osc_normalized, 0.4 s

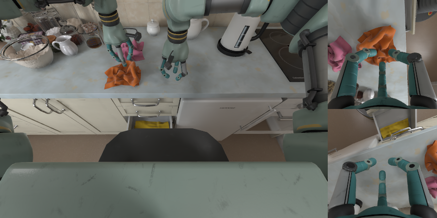R 471 -41 1020, 0 0 -100, 75 66 0, 32, tips 0 -25 146, 21 12 147, -21 12 147. L 549 177 1030, 0 0 -100, -97 -26 0, 33, tips 0 24 147, 21 -12 147, -21 -12 147. Base. Head 0 60. Camera 94 1 1386, 50 0 -87, 0 -100 0

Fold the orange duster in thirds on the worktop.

[0.006, 0.000, 0.003, 0.000, 0.001, 0.010, 0.54, 0.000, 0.000, 0.000, 0.000, 0.000, 0.000, 0.000, 0.000, 0.000, 0.009, -0.003, 0.003, 0.000, 0.000, 0.000, 0.54, 0.000, 0.000, 0.000, 0.000, 0.000, 0.000, 0.000, 0.000, 0.000, 0.000, 0.000, 0.000, 0.000, 0.000]
